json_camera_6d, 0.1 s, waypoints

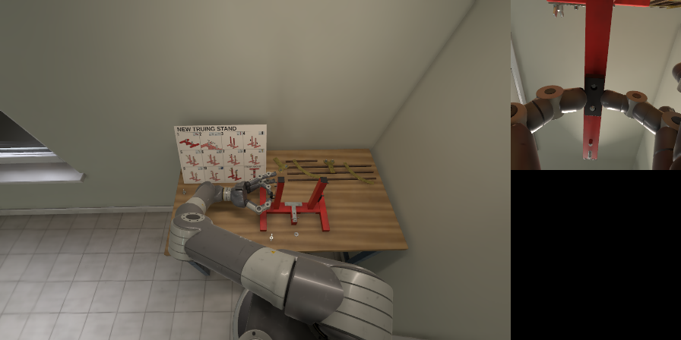R 69 113 942, 100 4 -3, 5 -83 56, 14, tips 0 -22 158, 30 94 176, 0 16 160, -30 94 176. Base. Camera 982, 0 -55 -83
{"arm": {"position": [0.069, 0.113, 0.942], "rotation": [-0.003, 0.558, 0.830, 0.052, -0.828, 0.558], "gripper": 0.014, "thumb": [0.000, -0.022, 0.158], "index": [0.030, 0.094, 0.176], "middle": [0.000, 0.016, 0.160], "ring": [-0.030, 0.094, 0.176]}, "base": [0.000, 0.000, 0.000]}

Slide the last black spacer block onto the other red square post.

{"arm": {"position": [0.071, 0.114, 0.942], "rotation": [-0.012, 0.558, 0.830, 0.053, -0.828, 0.558], "gripper": 0.001, "thumb": [0.000, -0.017, 0.156], "index": [0.030, 0.094, 0.176], "middle": [0.000, 0.009, 0.156], "ring": [-0.030, 0.095, 0.176]}, "base": [0.000, 0.000, 0.000]}
